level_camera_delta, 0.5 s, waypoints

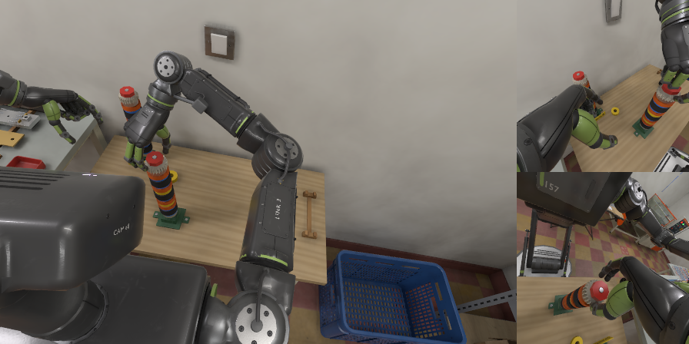R -194 538 430, 0 100 0, -64 0 -77, 53, tips 15 13 124, 24 81 126, 6 81 125, -10 40 66, -21 39 59. L -380 531 500, 44 87 -22, -45 0 -89, 48, tips 15 -4 125, 15 -90 126, 6 -43 74, -10 -41 66, -22 -39 59. Base. Camera 868, 10 79 60, 99 -13 0

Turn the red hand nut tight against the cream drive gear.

R499501501500501500494t500505500i500495500m500496501r500500500l501500500 L500500500500500500499t500500500i500499500m500500499l501500500
